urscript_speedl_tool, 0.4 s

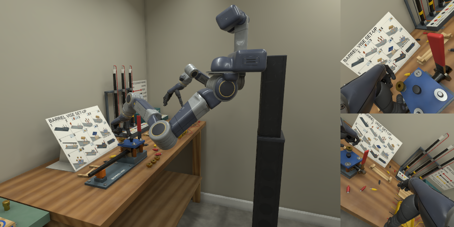R 16 226 1398, 0 100 0, -93 0 37, 96, tips 15 -12 123, 21 106 124, 4 106 125, -13 107 122, -28 104 102. L -263 355 1152, 0 100 -1, 85 -1 -53, 27, tips 16 -17 106, 16 -76 108, 6 -43 74, -10 -41 66, -21 -39 60. Base. Camera 501, 0 20 98, 100 2 0

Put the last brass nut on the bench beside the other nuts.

speedl(in_tool([0.000, 0.000, 0.000, 0.00, 0.00, 0.00]), a=5) # right
rq_move(0) # right
set_thumb([0.000, 0.000, 0.000]) # right
set_index([0.000, 0.000, 0.000]) # right
set_middle([0.000, 0.000, 0.000]) # right
set_ring([0.000, 0.000, 0.000]) # right
set_little([0.000, 0.000, 0.000]) # right
speedl(in_tool([0.001, -0.013, 0.052, 0.00, 0.00, 0.00]), a=5) # left
rq_move(182) # left
set_thumb([0.000, 0.000, 0.000]) # left
set_index([0.000, 0.000, 0.000]) # left
set_middle([0.000, 0.000, 0.000]) # left
set_ring([0.000, 0.000, 0.000]) # left
set_little([0.000, 0.000, 0.000]) # left
set_base([0.000, 0.000, 0.000])
